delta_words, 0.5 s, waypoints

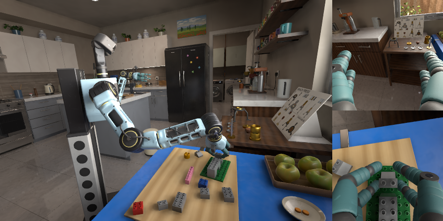R 227 369 663, 32 80 51, 85 0 -53, 16, tips 19 -16 131, 19 16 131, -19 21 133, -19 -20 132. L -168 15 1422, 97 19 -14, -16 14 -98, 112, tips 19 66 131, 19 -66 131, -19 -66 131, -19 66 131. Base. Camera 439, -1 23 97, 100 6 0

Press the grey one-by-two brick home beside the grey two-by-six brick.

R right 1 down 9 tipaway 0 open 1t500500500i500500500m500459477r500539477 L left 1 tipaway 0 B500500500
